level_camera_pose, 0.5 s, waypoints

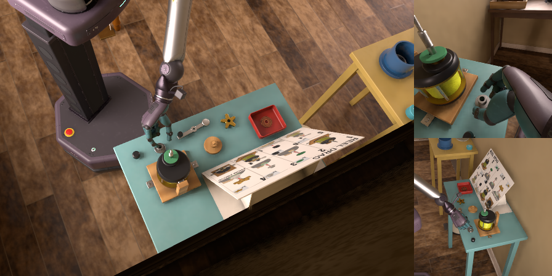R -21 1046 385, 34 77 -55, -85 0 -52, 19, tips 15 23 124, 15 71 126, 6 43 74, -10 40 66, -21 39 60. Base. Camera 1891, 11 93 36, 99 -12 0
R495761346534577445415500448019t500500500i500500500m500500500r500500500l500500500 B500500500

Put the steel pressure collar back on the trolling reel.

R493765345534577445415500448019i499500500m500500499l499500500 B501500500
